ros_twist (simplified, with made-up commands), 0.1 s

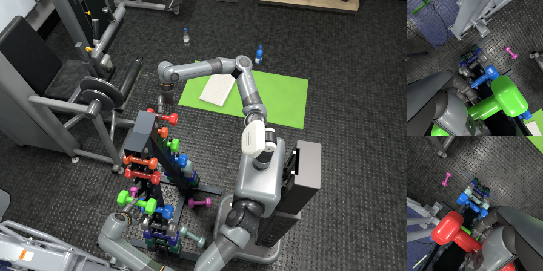R 541 -202 1116, 0 91 -41, -3 -41 -91, 19, tips 17 31 122, 25 67 125, 6 67 125, -18 112 119. L 547 208 1021, -1 -92 -40, 2 -40 92, 22, tips 14 -29 123, 25 -66 125, 6 -69 125, -19 -114 118. Base. Camera 129 503 2234, 15 -49 -86, -97 -22 -4

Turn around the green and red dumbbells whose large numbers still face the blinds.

right_twist: {linear: {x: -0.005, y: 0.143, z: -0.024}, angular: {x: -0.02, y: -0.02, z: 0.03}}
right_gripper: {position: 0.005}
right_thumb: {thumb_x: 0.000, thumb_y: 0.000, thumb_z: 0.000}
right_index: {index_x: 0.000, index_y: 0.000, index_z: 0.000}
right_middle: {middle_x: 0.000, middle_y: 0.000, middle_z: 0.000}
right_ring: {ring_x: 0.000, ring_y: 0.000, ring_z: 0.000}
left_twist: {linear: {x: -0.010, y: -0.138, z: -0.039}, angular: {x: -0.01, y: 0.16, z: 0.08}}
left_gripper: {position: 0.007}
left_thumb: {thumb_x: 0.000, thumb_y: 0.000, thumb_z: 0.000}
left_index: {index_x: 0.000, index_y: 0.000, index_z: 0.000}
left_middle: {middle_x: 0.000, middle_y: 0.000, middle_z: 0.000}
left_ring: {ring_x: 0.000, ring_y: 0.000, ring_z: 0.000}
cmd_vel: {linear: {x: 0.000, y: 0.000}, angular: {z: 0.00}}
